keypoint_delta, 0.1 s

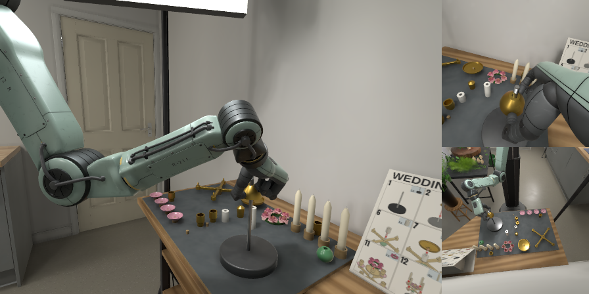R 90 232 572, -20 91 37, 89 0 47, 29, tips 21 23 130, 22 87 131, 8 54 76, -13 51 67. Base. Camera 1277, 0 18 98, 100 -3 0

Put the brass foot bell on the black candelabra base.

R500542502513500506487500492t503516495i503486495m500499501r500500500 B500500500
